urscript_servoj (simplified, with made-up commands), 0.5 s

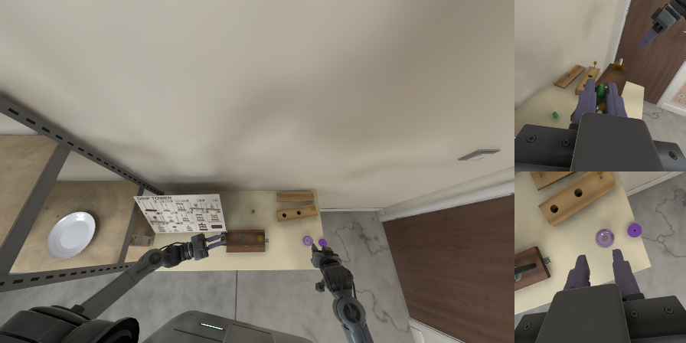R joints -42 22 -11 124 2 -56 23, 267 -250 268, 42 0 -91, 0 -100 0, 33. L joints -34 39 -19 92 -30 42 -3, 226 165 287, 50 -86 -9, -87 -50 0, 15. Torso joints 733. Base. Head 11 66. Camera 218 11 1083, 40 8 -91, 19 -98 0
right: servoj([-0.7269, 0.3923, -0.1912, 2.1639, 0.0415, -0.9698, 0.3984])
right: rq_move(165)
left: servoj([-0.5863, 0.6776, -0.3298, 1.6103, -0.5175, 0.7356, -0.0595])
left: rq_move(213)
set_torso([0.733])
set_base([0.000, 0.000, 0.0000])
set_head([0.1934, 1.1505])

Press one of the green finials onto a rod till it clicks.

left: servoj([-0.5697, 0.6723, -0.3437, 1.5839, -0.5208, 0.7437, -0.0693])
left: rq_move(255)
set_base([0.000, 0.000, 0.0002])
set_head([0.1913, 1.1505])
